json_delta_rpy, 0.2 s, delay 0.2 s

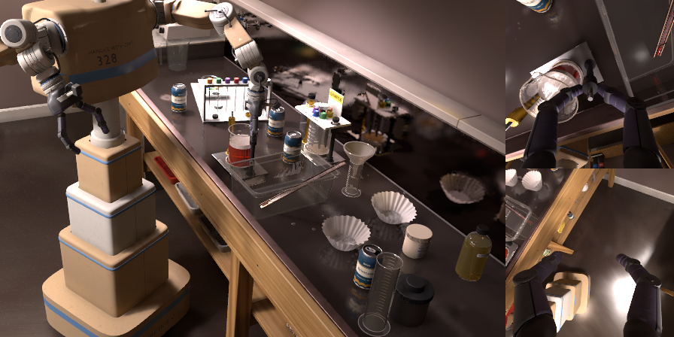R 415 -420 371, 54 17 -82, 3 -98 -18, 84, tips 0 -51 146, 0 50 146. L 509 216 168, 0 0 -100, 63 -77 0, 19, tips 0 19 146, 0 -17 146. Base. Camera 1450 -1269 1059, -46 73 -50, 82 56 7

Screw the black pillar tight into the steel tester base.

{"left": {"position": {"x": 0.5, "y": -0.3, "z": -0.2}, "rotation": {"roll": 0.3, "pitch": -0.3, "yaw": -20.6}, "grip": 0.03}}
